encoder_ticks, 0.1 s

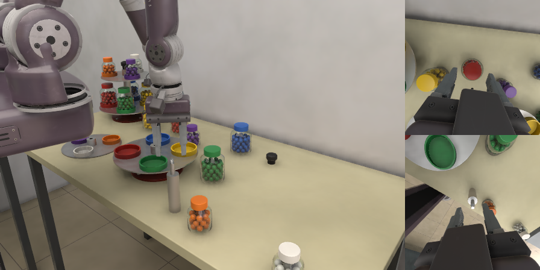R joints -2 17 33 129 57 0 -114, 291 -183 167, 0 0 -100, 85 -52 0, 47. L joints 8 44 28 81 -2 6 2, 560 262 131, 35 5 -93, 15 -99 0, 70. Torso joints 832. Base. Camera -46 -817 493, 52 77 -38, 83 -56 -2
2031,2247,2423,3519,2700,2048,748,47,2142,2543,2372,2972,2030,2114,2066,70,832,0,0,2048

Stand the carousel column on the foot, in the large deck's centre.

2030,2231,2473,3486,2699,2047,750,51,2142,2543,2372,2973,2033,2114,2064,70,832,0,0,2048
